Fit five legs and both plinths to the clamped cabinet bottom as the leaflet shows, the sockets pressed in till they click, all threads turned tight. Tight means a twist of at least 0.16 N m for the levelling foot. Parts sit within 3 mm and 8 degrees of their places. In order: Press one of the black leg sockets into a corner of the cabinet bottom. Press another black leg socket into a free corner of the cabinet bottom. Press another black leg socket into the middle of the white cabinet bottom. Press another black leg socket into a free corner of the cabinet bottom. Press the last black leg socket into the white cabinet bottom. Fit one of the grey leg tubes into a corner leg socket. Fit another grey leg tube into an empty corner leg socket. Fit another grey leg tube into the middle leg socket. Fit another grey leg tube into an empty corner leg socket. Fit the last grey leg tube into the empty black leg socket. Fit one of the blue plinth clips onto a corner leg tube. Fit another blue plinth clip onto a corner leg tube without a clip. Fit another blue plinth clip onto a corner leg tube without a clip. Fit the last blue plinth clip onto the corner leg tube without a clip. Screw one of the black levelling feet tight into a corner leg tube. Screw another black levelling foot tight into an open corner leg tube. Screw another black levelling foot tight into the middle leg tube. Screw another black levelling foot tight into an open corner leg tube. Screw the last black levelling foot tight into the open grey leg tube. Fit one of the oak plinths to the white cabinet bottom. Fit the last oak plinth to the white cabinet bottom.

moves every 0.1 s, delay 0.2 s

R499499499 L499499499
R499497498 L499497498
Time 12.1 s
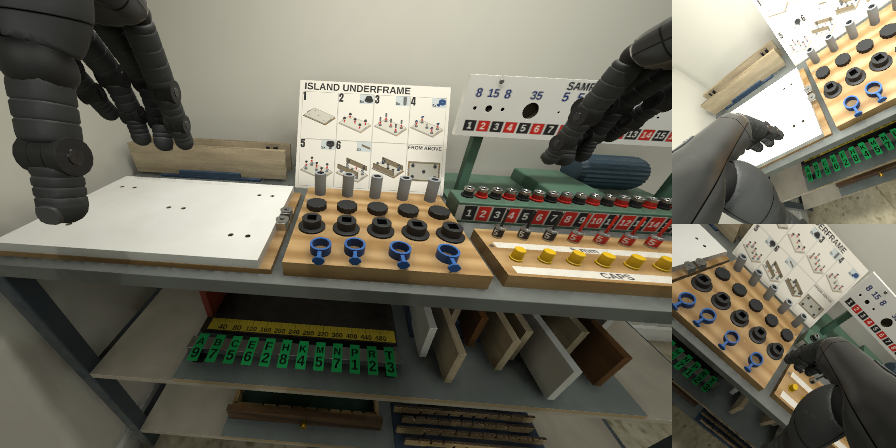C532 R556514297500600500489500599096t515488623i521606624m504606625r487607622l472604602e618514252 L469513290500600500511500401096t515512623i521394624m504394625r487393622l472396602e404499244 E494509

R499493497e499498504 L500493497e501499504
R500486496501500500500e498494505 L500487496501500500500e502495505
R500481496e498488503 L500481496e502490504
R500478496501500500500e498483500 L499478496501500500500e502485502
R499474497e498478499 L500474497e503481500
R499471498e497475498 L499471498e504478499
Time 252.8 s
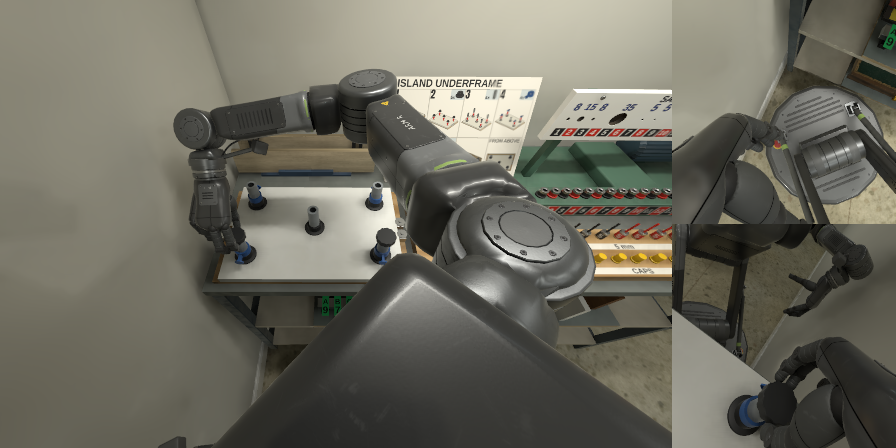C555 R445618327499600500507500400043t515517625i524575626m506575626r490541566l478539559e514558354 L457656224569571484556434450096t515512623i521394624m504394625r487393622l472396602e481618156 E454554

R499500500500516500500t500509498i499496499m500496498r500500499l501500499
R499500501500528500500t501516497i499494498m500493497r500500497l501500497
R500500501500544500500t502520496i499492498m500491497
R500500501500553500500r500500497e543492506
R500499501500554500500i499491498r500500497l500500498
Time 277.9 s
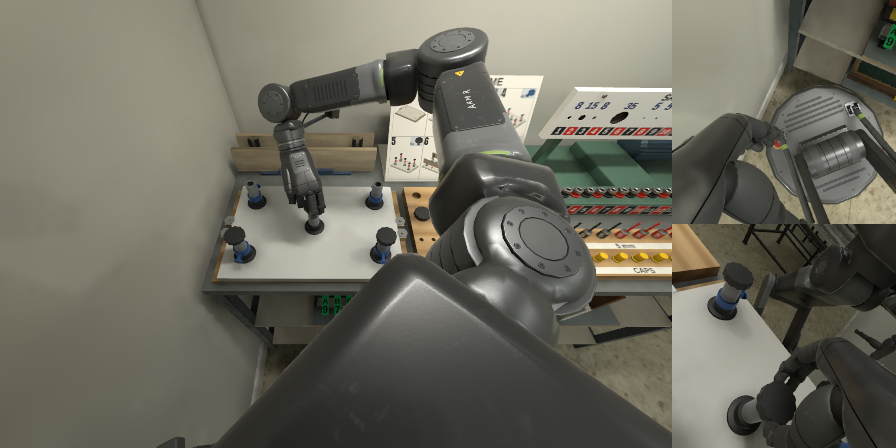C555 R487616348500600501527501404038t514519624i524573625m506572625r490540561l479540555e547545357 L457655224569571484556434450096t515512623i521394624m504394625r487393622l472396602e481618155 E454554

R499500500500563501500r500501498l500501498
R499500500500563501500
R499500500500558500500
R499499499500551500500r499501499l500501499
R498500500500545500500
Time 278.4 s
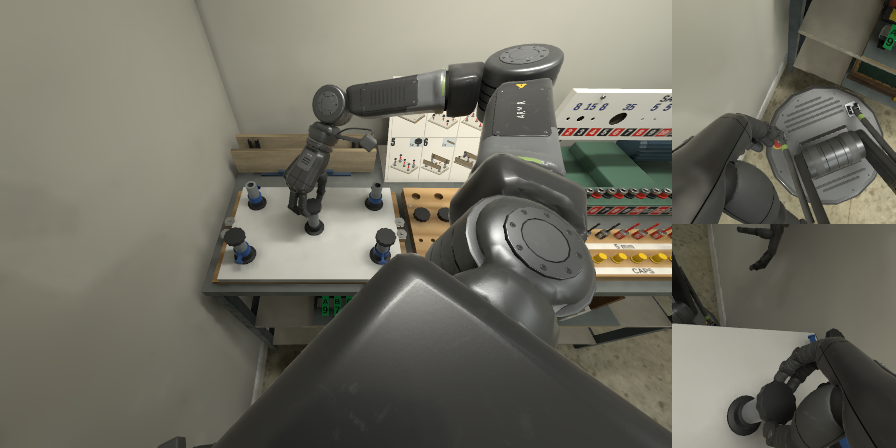C555 R487617349501600500429501429038t514520624i524573625m506572625r490541558l479540552e572548350 L457656224568571484556434450096t515512623i521394624m504394625r487393622l472396602e481618156 E454554

R498500500501542501500
R498500500501540500500r500501499l500501499
R499500499500539500500
R499500499500539500500
R499500499500539500500
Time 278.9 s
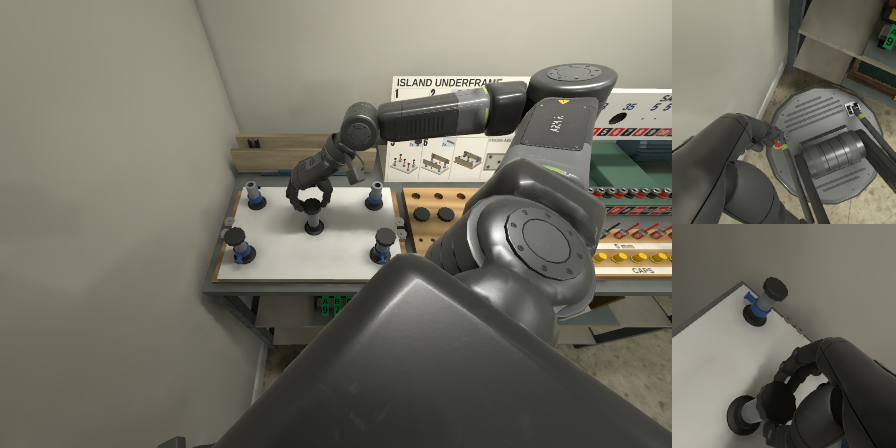C555 R487617349500600500400500498038t514520624i524573625m506572625r490542557l478542551e584550342 L457656224569571484556434450096t515512623i521394624m504394625r487393622l472396602e480618156 E454554

R498500500500540500500
R498500500500542499500
R498500500500548499500e468496522
R499500500500553499500
R499500500500558500500
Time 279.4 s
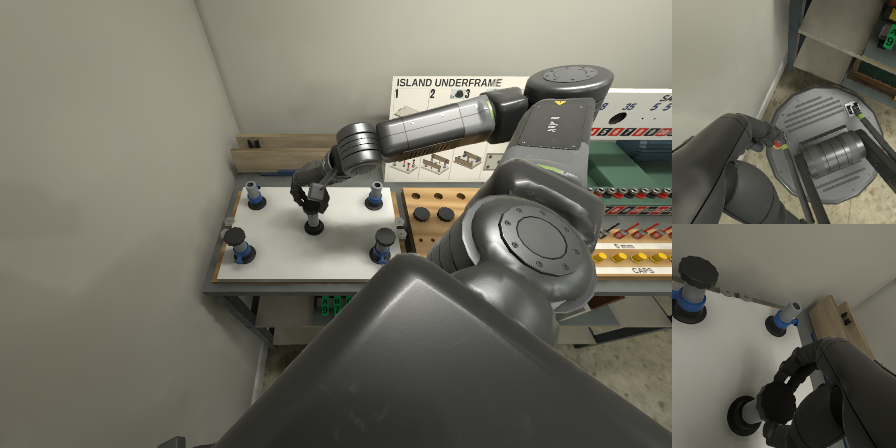C555 R487617349500600499420500560038t514519624i524573625m506572625r490542556l478542551e582550343 L457656224568571484556434450096t515512623i521394624m504394625r487393622l472396602e480618156 E454554

R499500500500561499500e432497528
R499500500500563499500
R499500500500563498500t504518497r500501500e432501516
R499500499500563498500
R499500499500560498500e452494506
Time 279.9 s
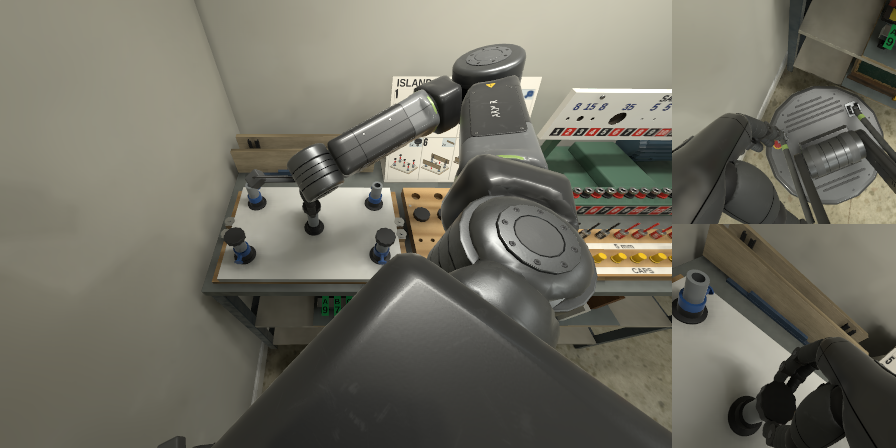C555 R487617349498600499503501600038t514519624i524573625m506572625r490542556l478542551e556549355 L457656224568571484556434450096t515512623i521394624m504394625r487393622l472396602e480618156 E454554

R500500499500541498500
hold
R500500499499504499500
Rt502513498i498493499m501495499r500500499
hold
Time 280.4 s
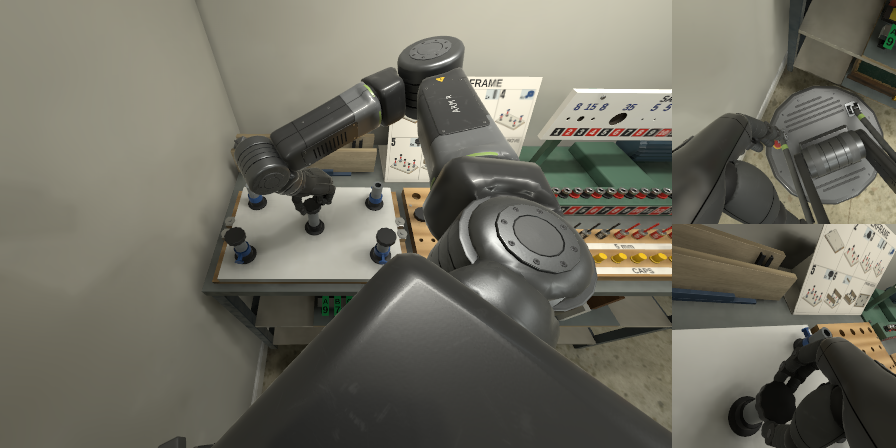C555 R487617349499600501572500570038t515519624i524573625m506571625r490543556l478542551e538548358 L457656224569571484556434450096t515512623i521394624m504394625r487393622l472396602e481618156 E454554

hold
Rt501510498i499494499m500496499e498494500
R498500501500499500500t500503500i500498500m500499500
R498500501500498500500t500499500i500501500m500501500e498490500
R499500500500496500500t500499500e498493499
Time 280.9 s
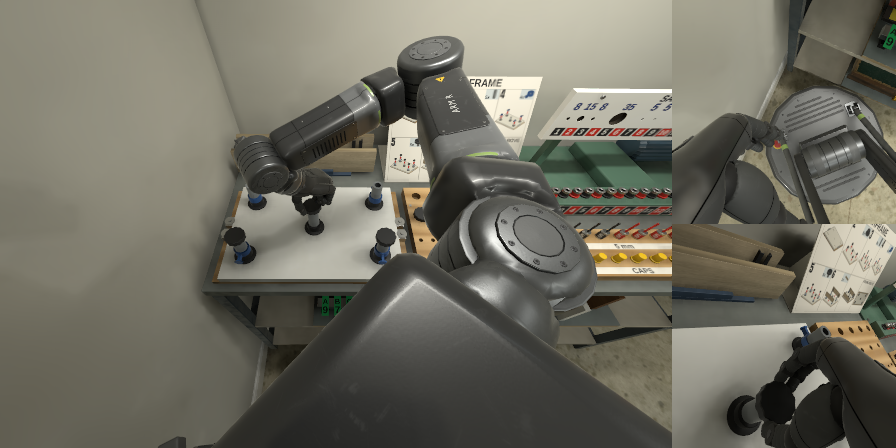C555 R487617349499600500572501569038t515519624i523573625m506572625r490543556l478542551e538548358 L457656224569571484556434450096t515512623i521394624m504394625r487393622l472396602e481618156 E454554

R499500500500490500500t500499500i500502500m500502500e501493499
R499500500500480500500t500498500i500503500m500503500
R499500501500462499500t500495500i500506500m500507500r500499502l500499501
R498498501500447500500t500495500i500506500m500507500r500499504l501497503
R499499500500438500500t500497500r500498507l500499504
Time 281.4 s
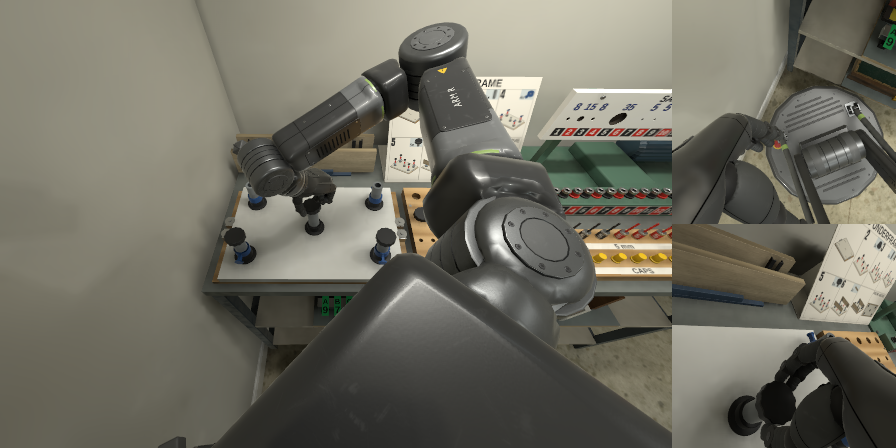C555 R487617349499600500562501578043t515516625i523575625m506574625r490543555l478542551e539544358 L457656224569571484556434450096t515512623i521394624m504394625r487393622l472396602e481618156 E454554

R499499500500437500500l501498504
R499499500500438500500r500499503l501499505
R498499500500440501500r500500502l501499504
R498499500500445501500r500500502l500500503
R498499500500451501500r500500502
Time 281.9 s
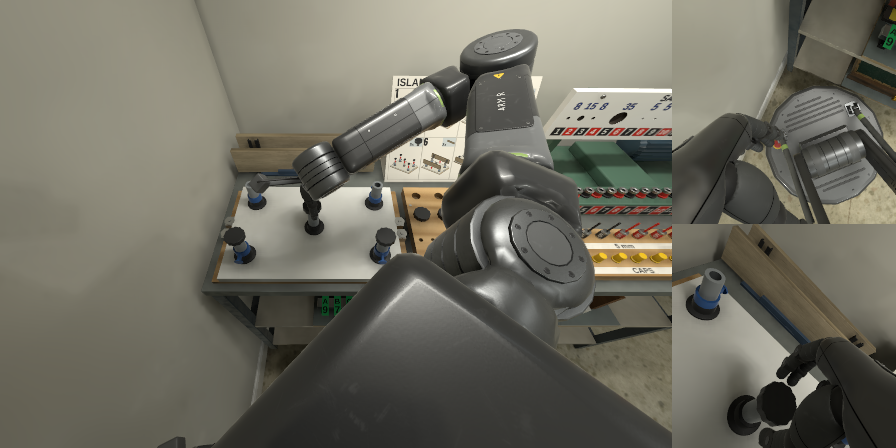C555 R487617349501600499471501596054t515512625i524581625m506581626r490540562l479539556e564545353 L457656224568571484556434450096t515512623i521394624m504394625r487393622l472396602e481618156 E454554

R498500500500455501500r500500502l500500501
R498500500500457501500r500500502
R499499501500460501500
R499498501500462501500
R498499501500462500500
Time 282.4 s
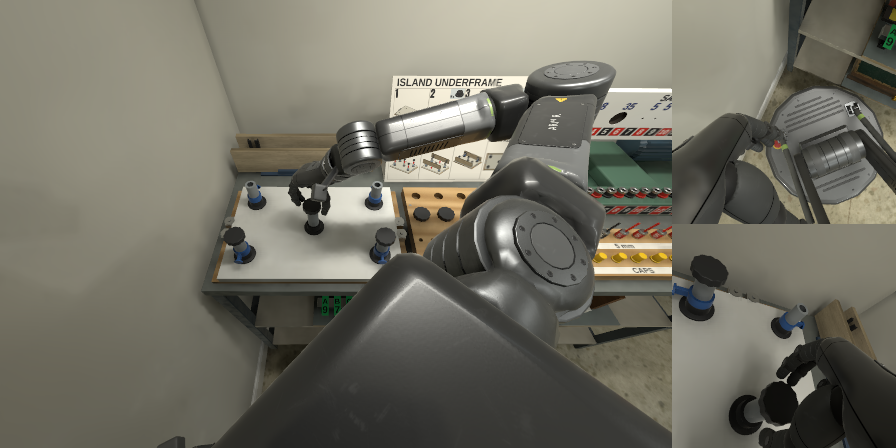C555 R487617349501600500410501543054t515512625i523581625m506581626r490540565l479539559e584549342 L457656224569571484556434450096t515512623i521394624m504394625r487393622l472396602e480618156 E454554

R498499500500461500500
R498499500500461500500
R499499500500459500500
R499500499500452500500
R498500499499445500500
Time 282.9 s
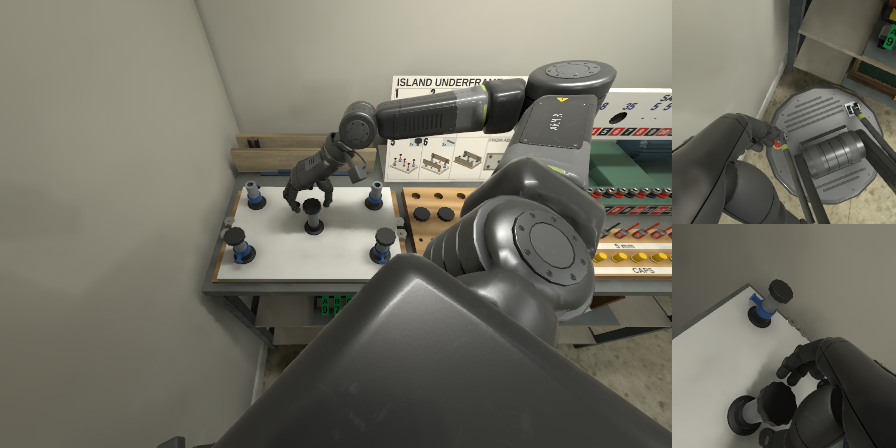C555 R487617349501600500402501481054t515512625i523581625m506581626r490540566l479539559e583549343 L457656224568571484556434450096t515512623i521394624m504394625r487393622l472396602e480618156 E454554

R498500499499440500500
R498499499500437500500
R499499499500436500500
R499499499500435500500e444496516
R500500499500435500500
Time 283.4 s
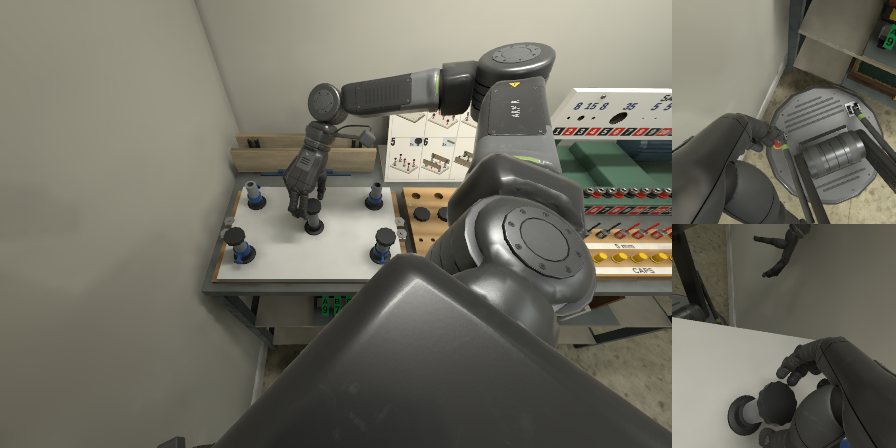C555 R487617349500600500455500411054t515512625i523581625m506581626r490540566l479539559e564547353 L457656224568571484556434450096t515512623i521394624m504394625r487393622l472396602e480618156 E454554

R500500500501435500500e448490508
R500500501501435499500 Le499497499
R500499501501435499500
R500499500501435499500
R500500500501439500500e479494500
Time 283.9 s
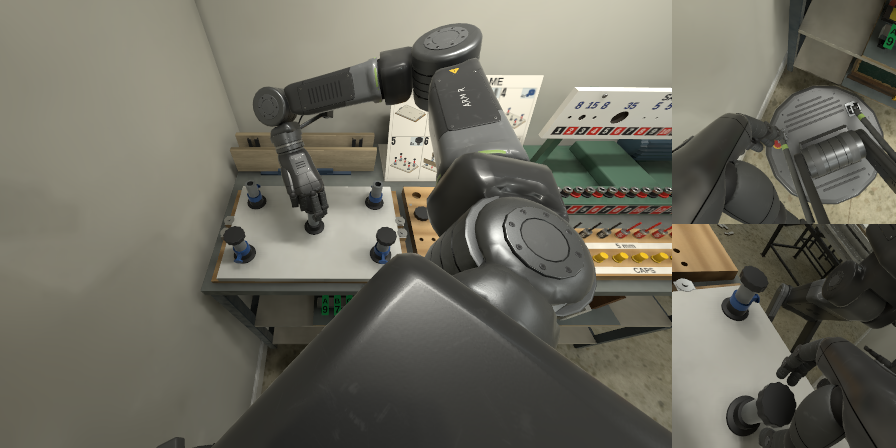C555 R487616348499600500558500418054t515512625i523581625m506581626r490540566l479539559e540544357 L457656224568571484556434450096t515512623i521394624m504394625r487393622l472396602e481618155 E454554

R499499501501460500500
R499499501500483500500
R499500501500497499500
hold
hold
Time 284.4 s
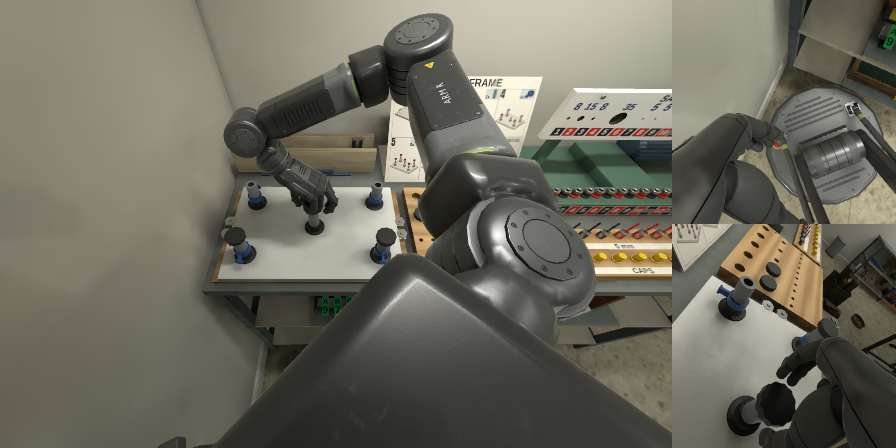C555 R487617349499600500599501484054t515512625i523581625m506581626r490540566l479539559e532542358 L457656224569571484556434450096t515512623i521394624m504394625r487393622l472396602e481618155 E454554

Rt500505500i500495500m500495500
hold
R499499500500501500500t500505500i500495500m500495500
Rt500504500i500495500m500495500
R499500500500502500500t500504500i500495500m500495500
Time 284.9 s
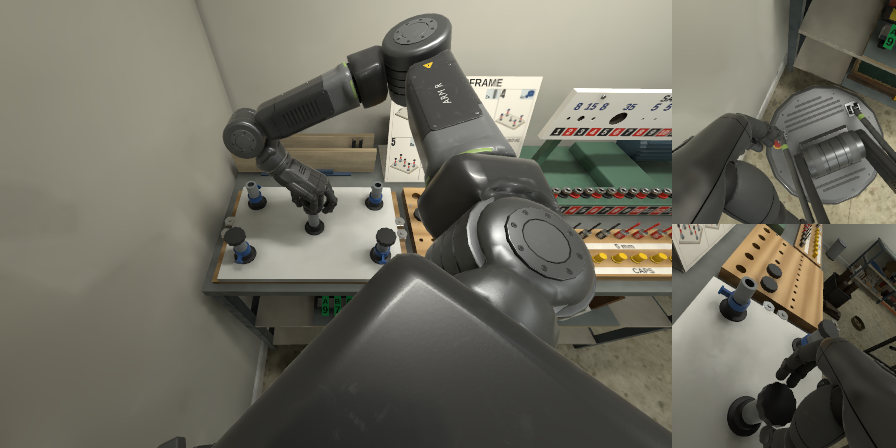C555 R487617349500600500599500484047t515515625i523578625m506578626r490540566l479539559e531542357 L457656224569571484556434450096t515512623i521394624m504394625r487393622l472396602e481618155 E454554

R499500500500505500500t500504500i500495500m500495500
R499500500500514500500t500501500i500499500m500499500
R499500500500526500500t501508499i500497500m500497499r500500499l500500499
R499500499500542500500t501516497i499494499m500494498r500500497l501500497
R499500499500554500500t502519496i499492498m500492497e521505501
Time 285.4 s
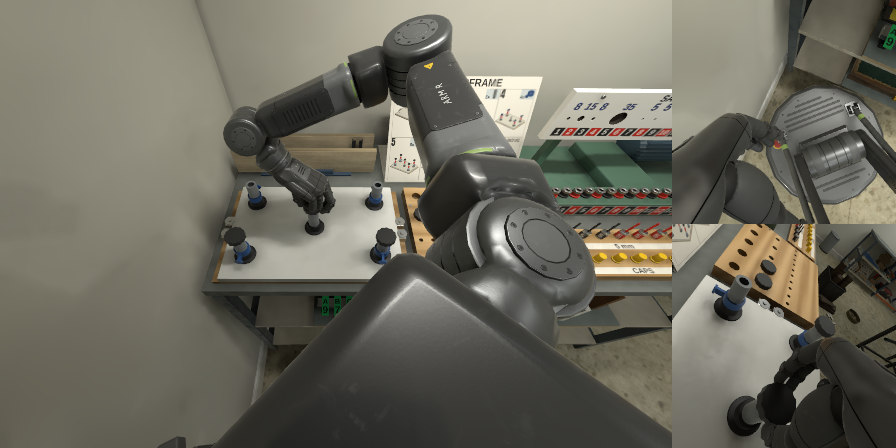C555 R487617349500600500597500476041t515517625i524573626m506573626r490540566l479539559e532542358 L457656224569571484556434450096t515512623i521394624m504394625r487393622l472396602e481618155 E454554

R499500500500561500500i499492498m500492497r500500497 Le500499500
R499500500500563500500t502519496i499489498m500489497r500500497l501500498
R499499500500563500500i499490498l500500498
R499500500500563500500r500500497l500500498
R499499500500563501500t503519496m499490497r500500497l500500498
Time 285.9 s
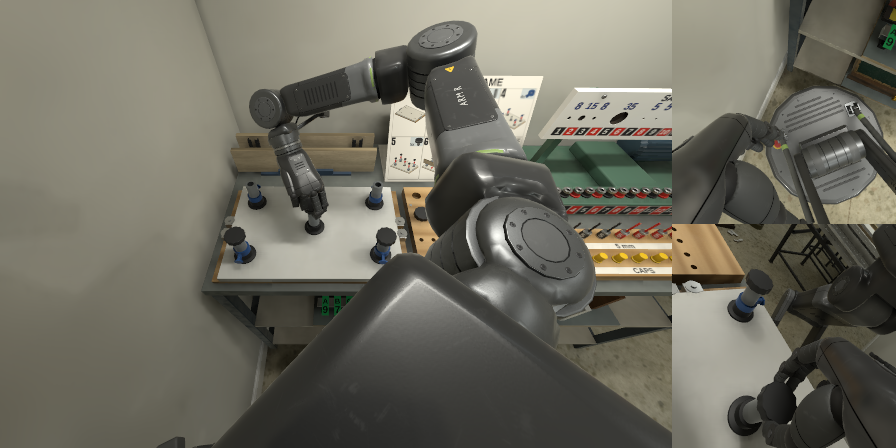C555 R487617348500600501544500410038t515520624i524572625m507572625r490540562l479539556e543544357 L457656224568571484556434450096t515512623i521394624m504394625r487393622l472396602e481618155 E454554

R499500500500564501500e557502484
R499500500500564500500r500501497l500501498
R499500500501562500500
R499500500501556500500
R499499500501551501500
